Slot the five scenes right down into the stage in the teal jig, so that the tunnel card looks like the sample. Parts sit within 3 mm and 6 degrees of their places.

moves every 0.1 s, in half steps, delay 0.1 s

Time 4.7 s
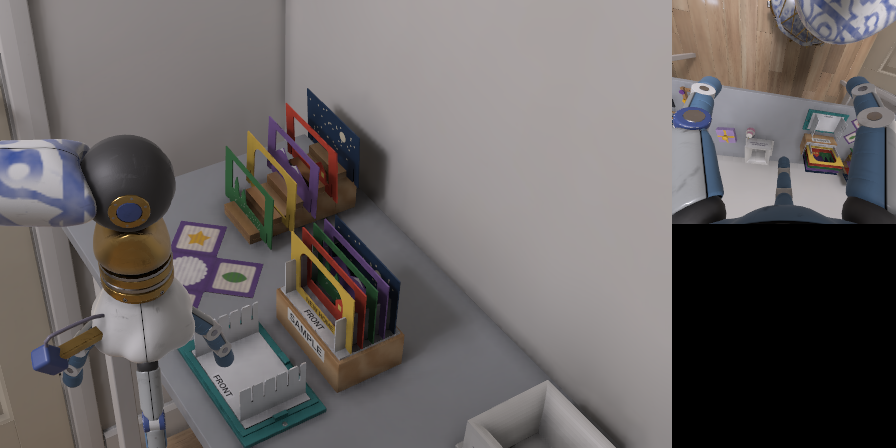C541 R461687406500600500481500598142t500418647i571541647m429541647e381623389

hold
B501503500
B503510500
B506520500
B509529500
B512538500
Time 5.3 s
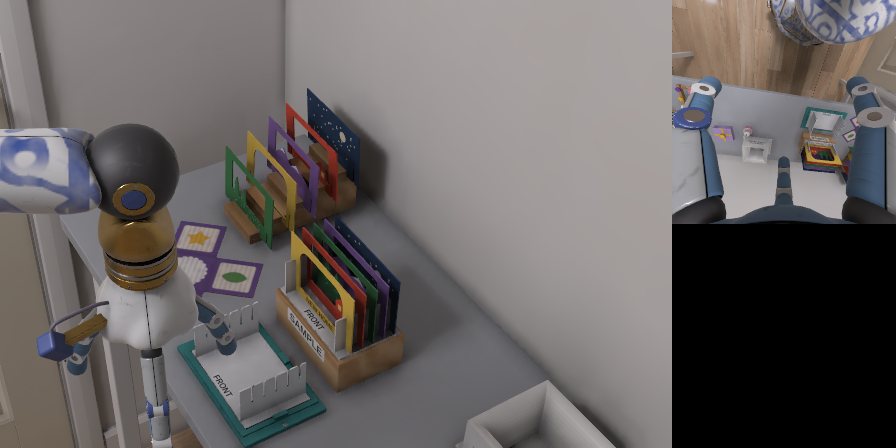C541 R462687412500600500481500598142t500418647i571541647m429541647e382623393

B515546500
B517553500
B518558500
B519561500
B519563500
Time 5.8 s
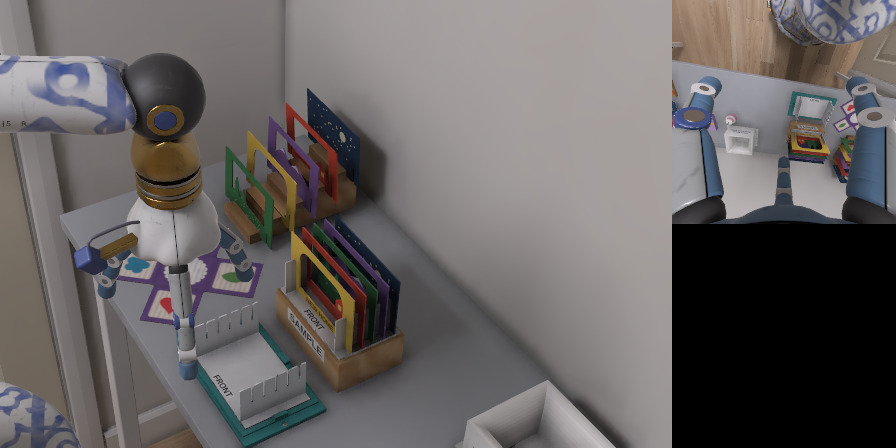C541 R465687439500600500481500598142t500418647i571541647m429541647e385623419

B519562501
B519560501
B518557500
B517553500
B514546500
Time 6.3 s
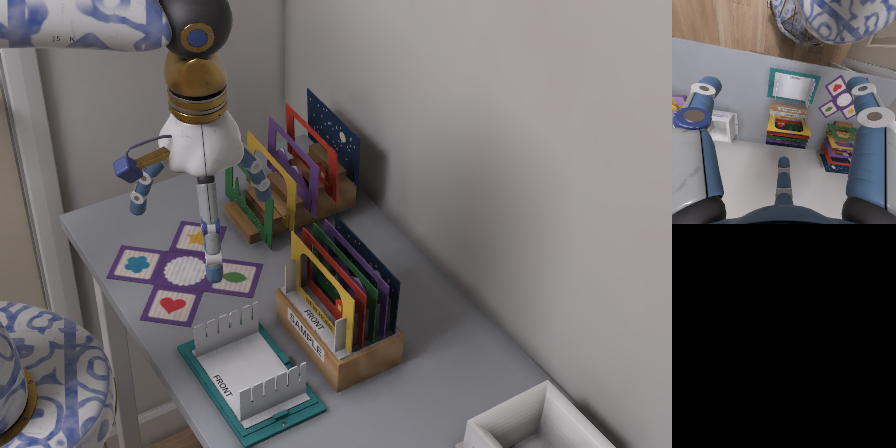C541 R468687472500600499481500598142t500418647i571541647m429541647e388623452

B512538500
B509529500
B506518500
B502508500
hold
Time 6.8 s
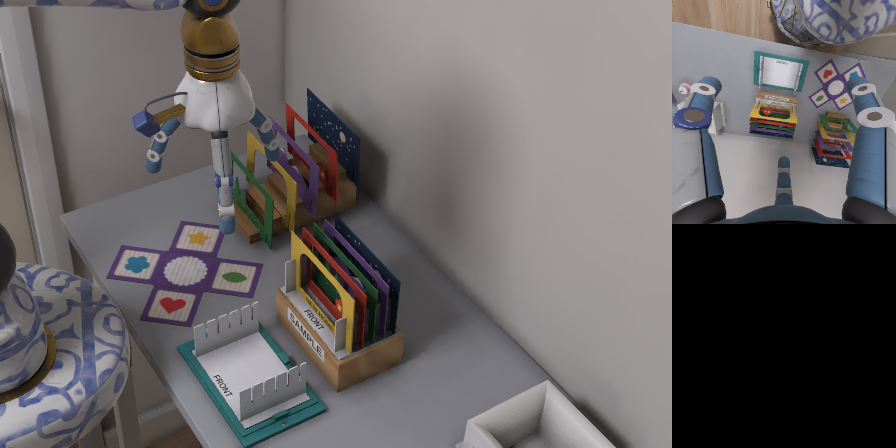C541 R470687489500600499481501598142t500418647i571541647m429541647e390623471

hold
hold
hold
hold
R506504519500502500500t500502500i499499500m501499500
R514510542500504500500t500507500i494497500m506497500
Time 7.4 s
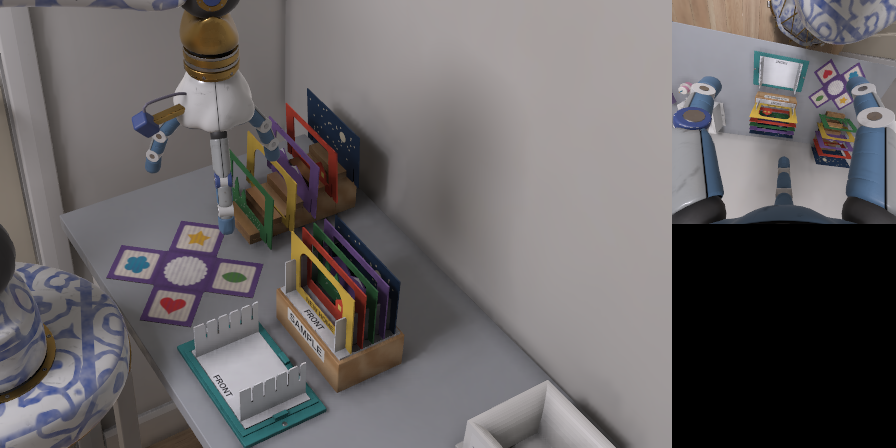C541 R470687489500600500481500598142t500418647i571541647m429541647e390623472

R522518567502510501500t500512500i490494500m510494500
R529524584503516499500t500511500i490495500m510495500
R531526593504524500500t500509500i491495500m509495500
R532526595505530498500t500506500i491495500m509495500
R530524592507534499500t500505500i491494500m509494500
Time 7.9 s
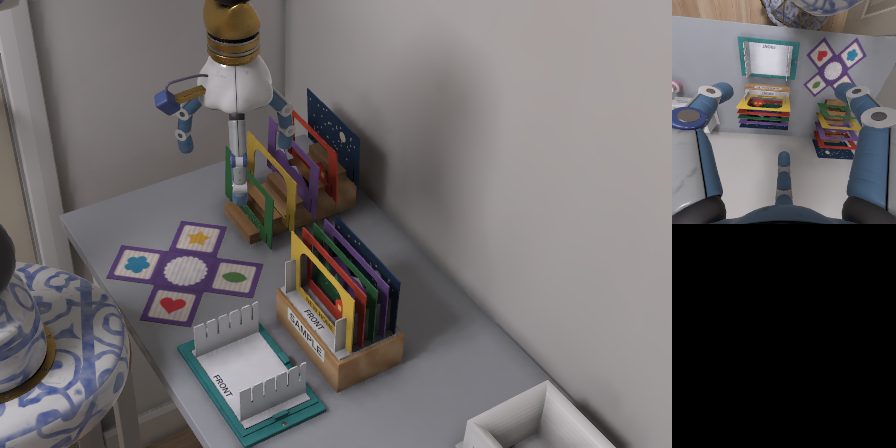C541 R475692507499600501492499600121t500432647i559534647m441534647e401623475

R528524591508536498500t500505500i491495500m509495500
R529524589508538498500t500506500i491495500m509495500
R531524590506538497500t500507500i491495500m509495500
R531524590506536497500t500508500i491494500m510494500
R530524592506536497500t500508500i490494500m510494500
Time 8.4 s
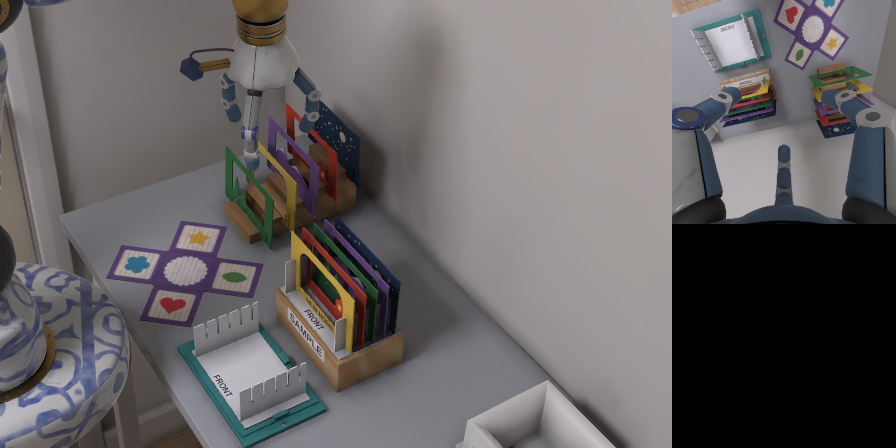C541 R483698530501600506525494597095t500441647i546527647m454527647e415625482

R528524591506536497500t500508500i490494500m510494500
R529524589507536495500t500508500i496498500m504497500
R531524590507536495500t500508500i495497500m504497500
R531522590507538495500t500511500
R530524592506536494500t500506499i490494498m511494498
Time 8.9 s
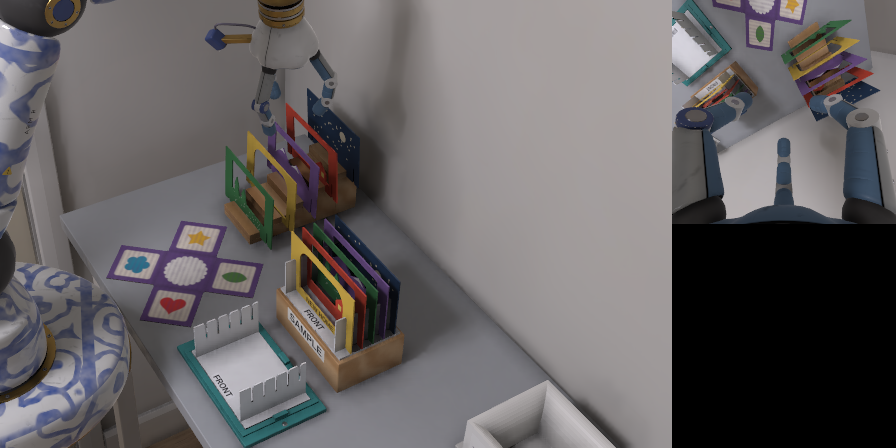C541 R490704554506599509554489583070t500453647i536521647m464520647e428631493

R528524591506536494500t500502499i499499499m502500499
R529524593506536494500t500502499i499500499m501500499
R530524594506536494500t500503500i503502500m496502500
R531528597504530493500
R530530594504522493500
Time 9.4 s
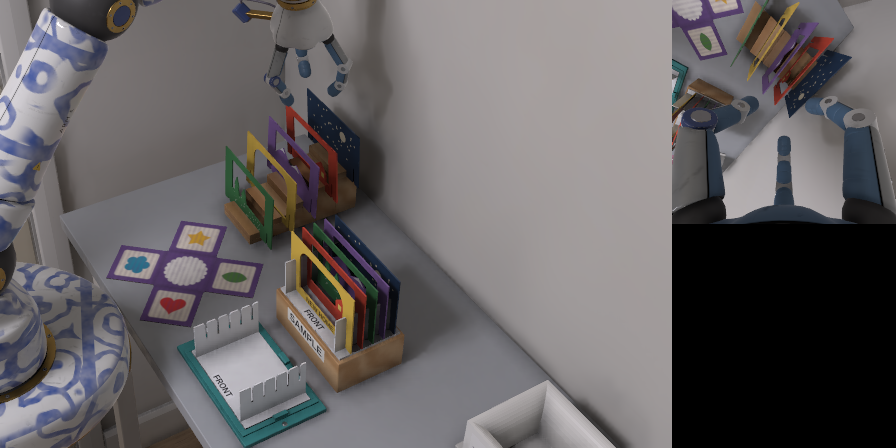C541 R497711579512599510578484561059t500460646i531518646m468518646e437643510

R525534582503514495500
R522536564502508496500
R515538540
R507534520
R503522506
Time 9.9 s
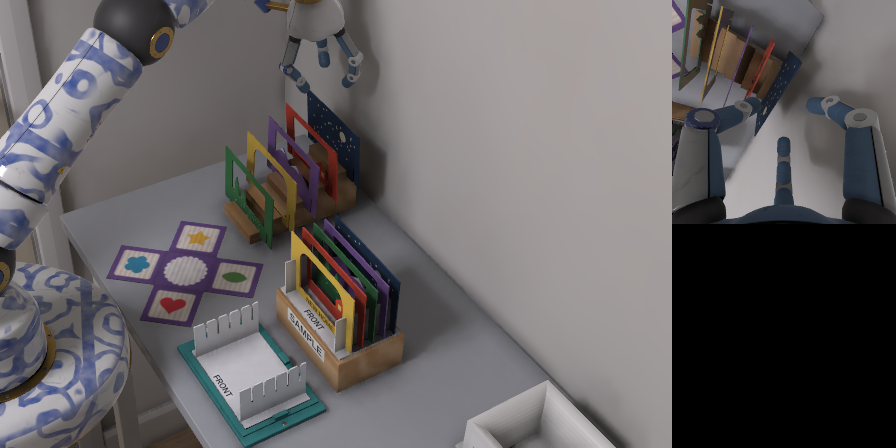C541 R503720597516598509585482550060t500462646i532519646m467519646e444661527

R502514501501500498500
R501508498
hold
R500500500
hold
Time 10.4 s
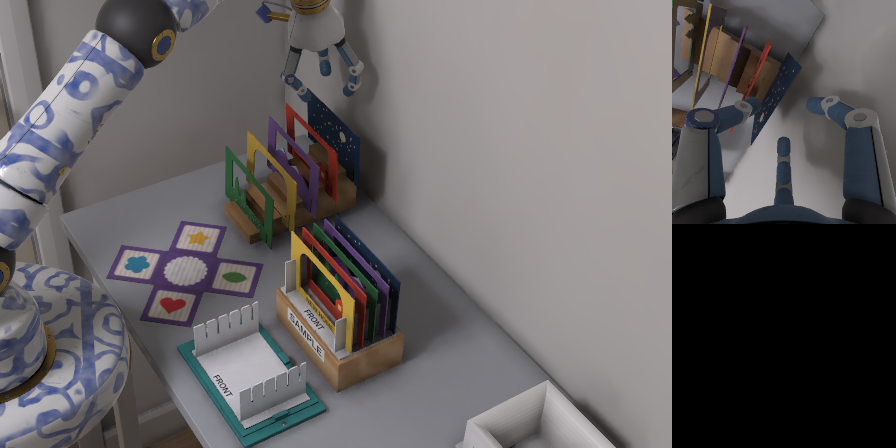C541 R503724598516598510584481550060t500462646i532519646m467519646e444662527

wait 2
R502506496t500504500i497498500m504498500
R503514495500502500500
R503518495t500504500i497498500
R502516496t500504500i497498500m503498500
R503516495t500504501i497498501m503498501
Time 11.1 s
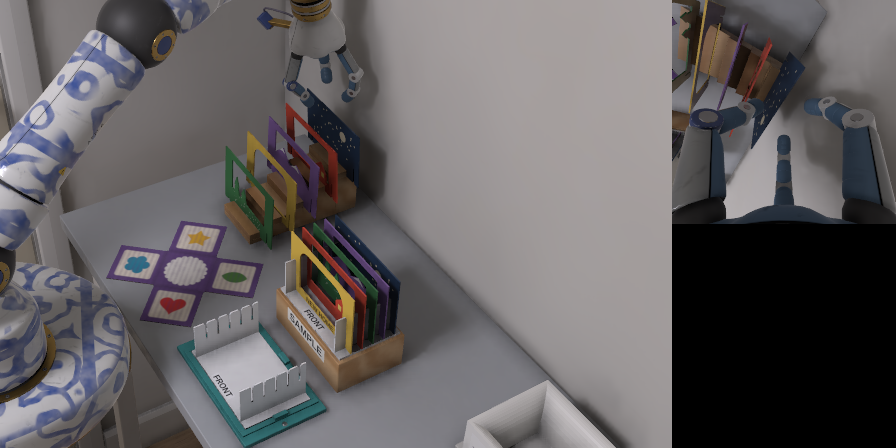C541 R504727597517598509585481549052t500466646i530517646m471517646e444662527

R503516495t500504501i497498501m503498501
R504516497500502500500t500505500i496498500m504498500
R504514497t500506500i495498500m505498500
R502514496t500506500i495497500m505497500
R502512496t500506500m504498500
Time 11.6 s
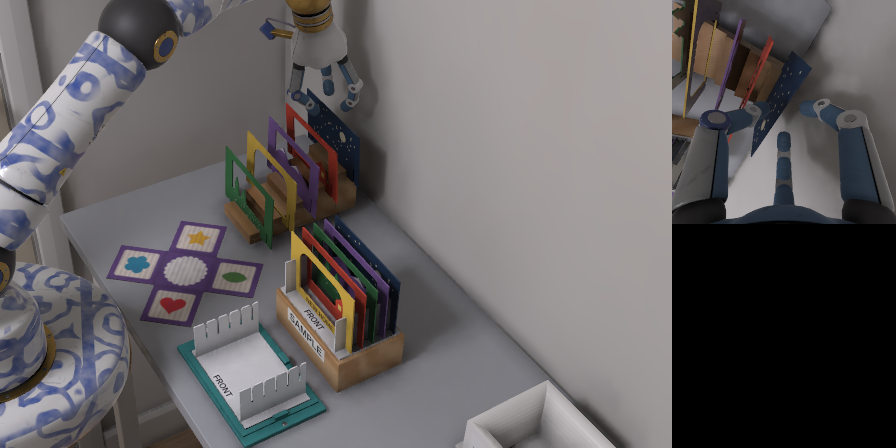C541 R505731597517598509585481549039t500474647i524514647m476514647e445662527

R501512498t500506500i496497500m504497500
R501512498t500506500i495497500m505497500
R501510498t500506500
R501508498t500506500i495497500m505497500
Rt500506500i495497500m505497500
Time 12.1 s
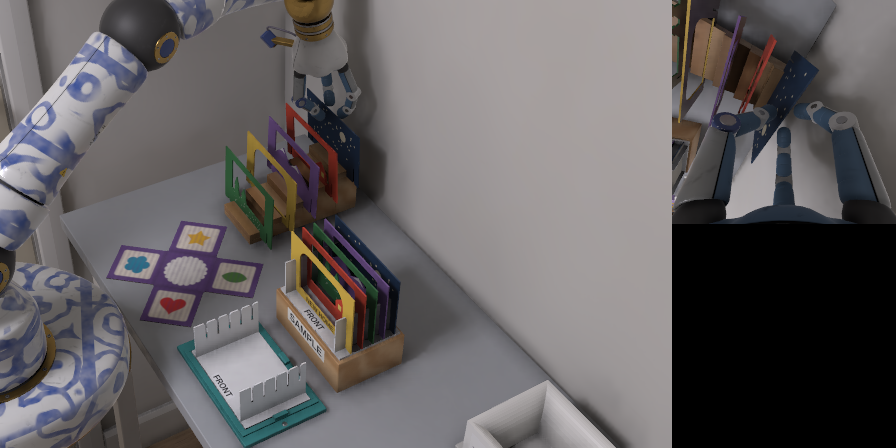C541 R505734596517598509585481549024t500483647i518510647m482510647e445663526

Rt500506500i495497500m505497500
Rt500506500i495497500m505497500
Rt500506500i495497500m505497500
Rt500506500i495497500m505497500
Rt500501499i495497499m505497499
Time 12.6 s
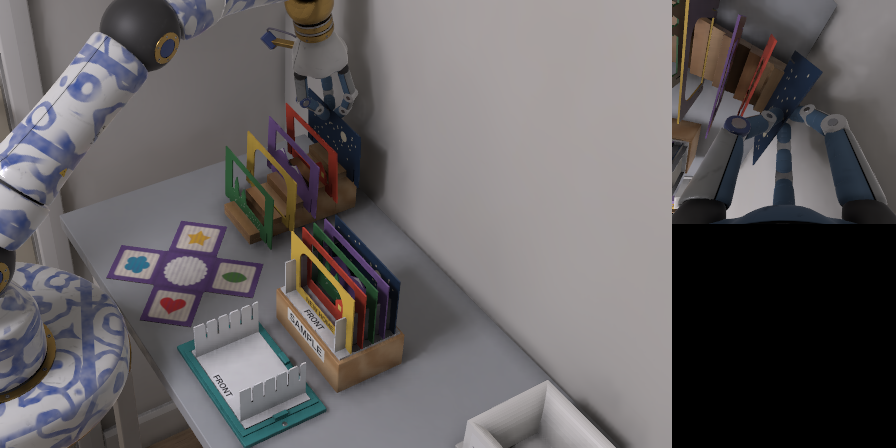C541 R505735596517598509585481549009t500491648i512507647m488507647e445663526

Ri494496499m506496499
Ri494496499m506496499
Ri494496499m506496499
Rt500505498i496497497m504497497
Rt500510496i491495494m509494494
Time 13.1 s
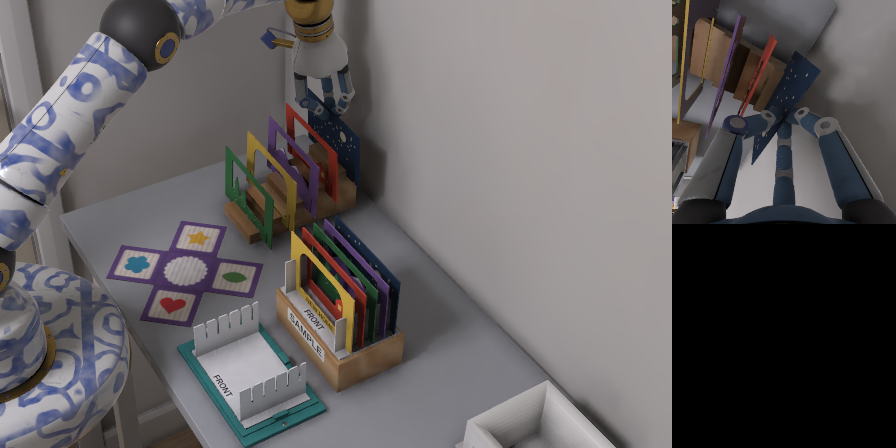C541 R505735596517598509585481549002t500489647i507504648m493504648e445663526

Rt500513493i487492490m513492490
Rt500513493
hold
hold
R498478499
R499452497
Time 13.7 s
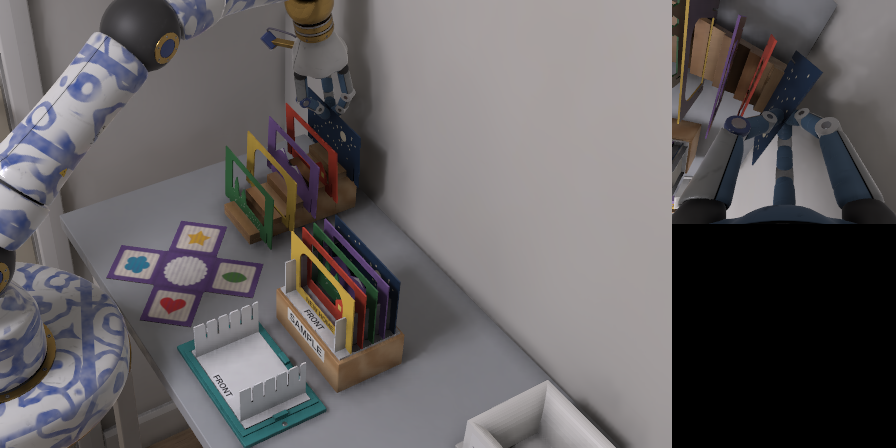C541 R505735596517598509585481549000t500491646i506505646m494505646e445663526

R498426492
R496410482
R492406461499500502500
R488416439497500505500
R482436417
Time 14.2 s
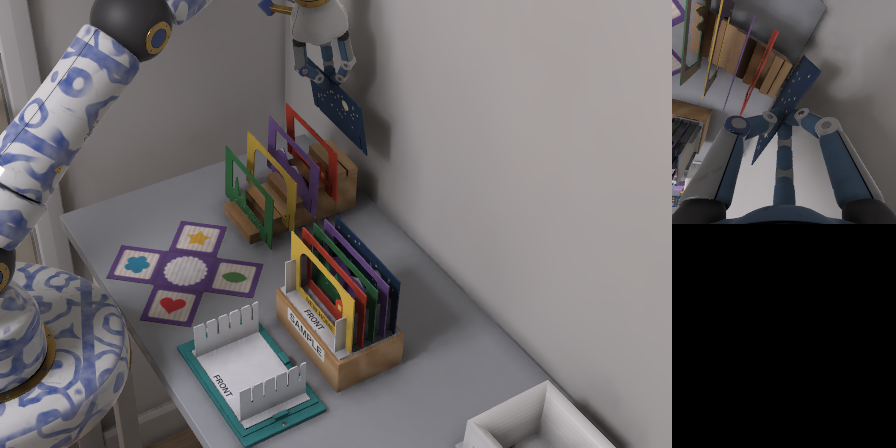C541 R504716592517598509585481549000t500491647i506504646m494504646e443656522

R481458403495500504500
R476476393494500506500
R475490392494500506500
R476498391494500506500
R476500391496500507500
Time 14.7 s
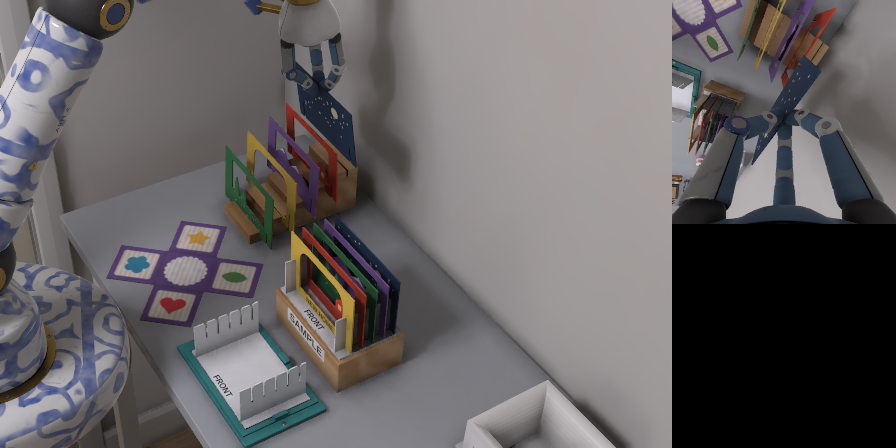C541 R499706567513599506585485550000t500491647i506504646m494504646e434638505

R476500391496500507500
R476500393494500506500
R475502392494500506500
R476502391494500506500
R476500391495500504500
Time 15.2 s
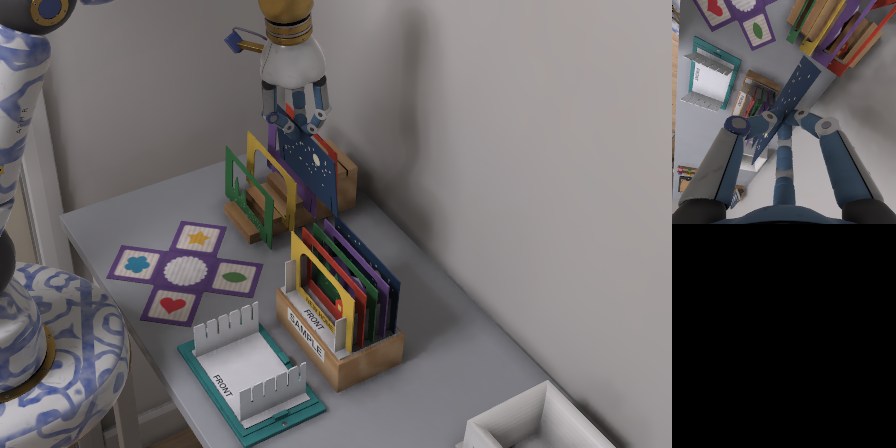C541 R493706539509600503586491551000t500491647i506504646m494504646e423629489

R475500392495498504500
R476506393494498506500
R477518396494500506500
R479540406495500504500
R481558423
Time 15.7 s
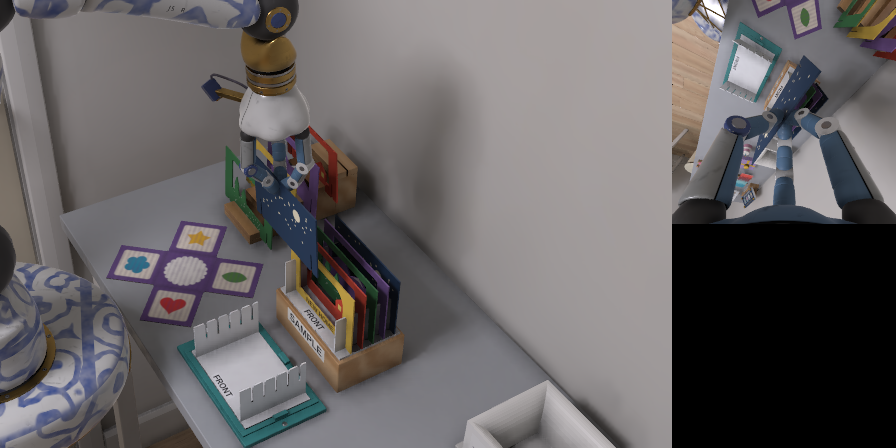C541 R487708511505600500586495552000t500491647i506504646m494504646e411625479

R489568446496500503500
R493570471
R496560486
R498544495
R499530497
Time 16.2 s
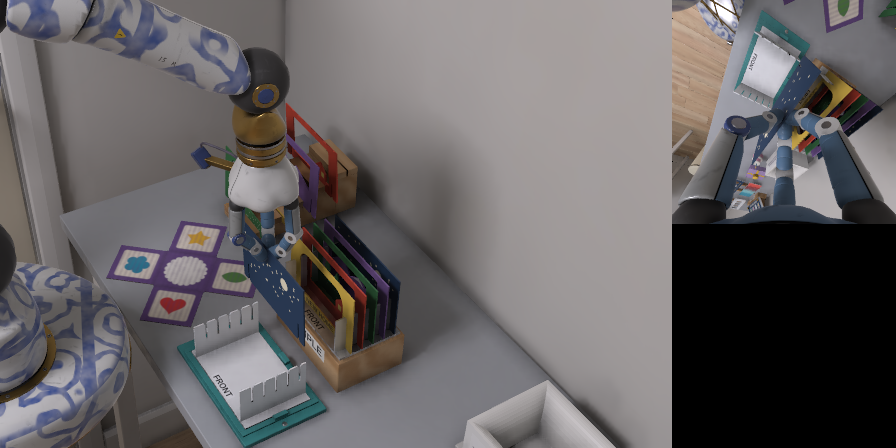C541 R484724499504600498586498552000t500491647i506504646m494504646e413625478

R500518500
R500510500
hold
R500502500
hold
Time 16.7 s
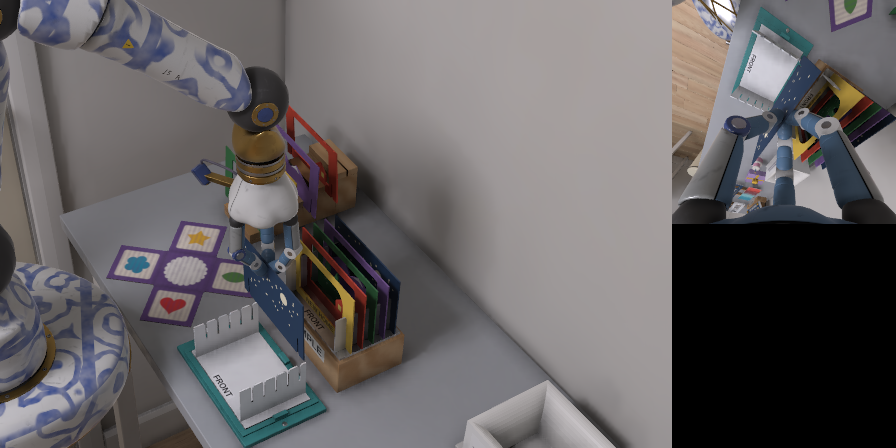C541 R484729498504600498586498552000t500491647i506504646m494504646e415625478

hold
hold
R502514501499500502500
R503528504
R503532504501498503500
R502528501
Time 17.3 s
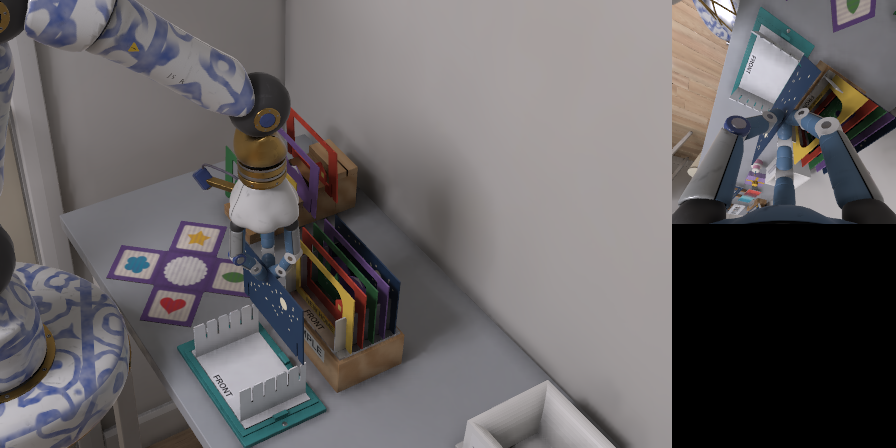C541 R485732499503600497586499552000t500491647i506504646m494504646e417626479

R500528500500500500500
R500532500
R498534499
R500534500
R500532500
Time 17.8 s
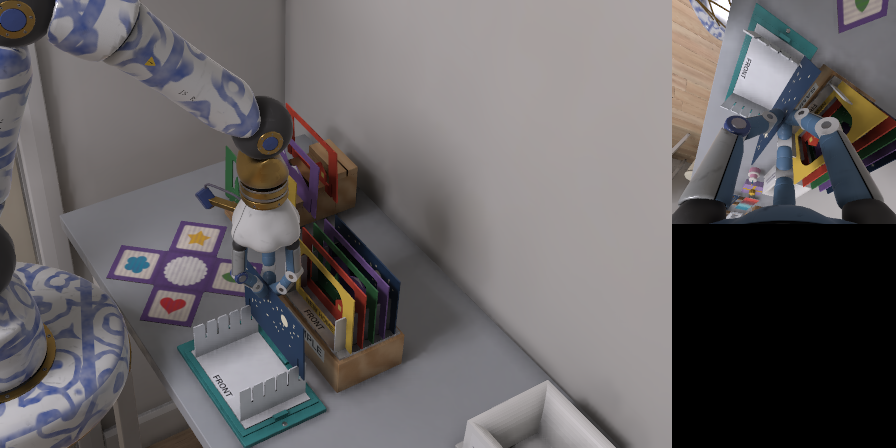C541 R485741499502600498585499552000t500491647i506504646m494504646e422627481

R500532500
R498528499
R500522500
R500516500
R500510500
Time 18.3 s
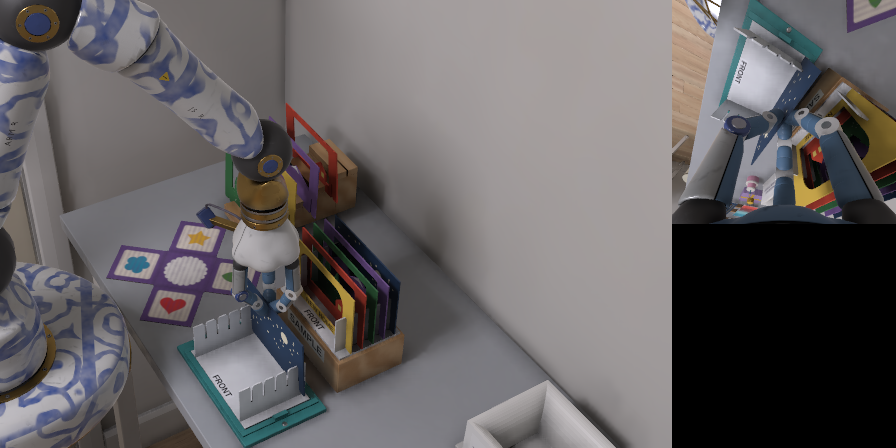C541 R485749499502600498585499552000t500491647i506504646m494504646e427629482

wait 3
Rt500506497i494496496m506496496
Rt500499500i499500500m501500500
Ri501500500m499500500
Rt500499500i501500500m499500500
Rt500498499i502501499m498501499
Rt500498499i502501499m498501499
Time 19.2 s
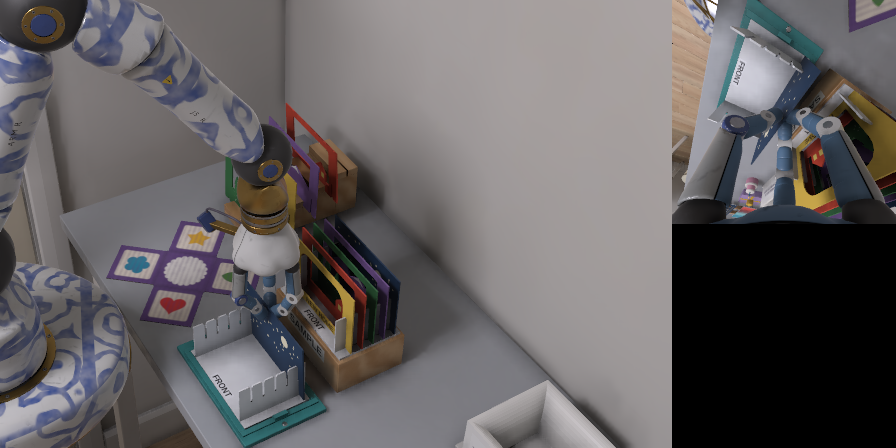C541 R485750499502600498585499552004t500489647i507506647m493506647e428630483

Rt500496500i505502500m495502500
Rt500497500
hold
hold
Ri501500500m499500500
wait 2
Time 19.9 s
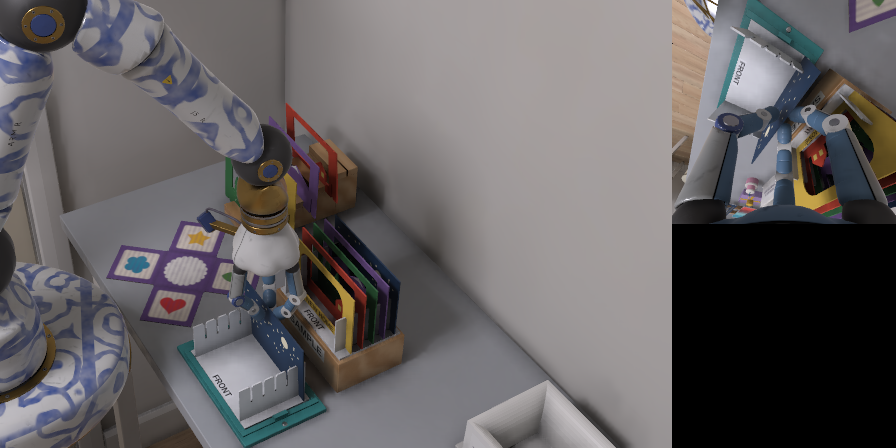C541 R485750499502600498585499552013t500485646i512508646m488508646e428630483

R500478500t500494500i505503500m495503500
R499452502t500488500i510505500m490506500
R499426513i510505500
R504414530
R505420557
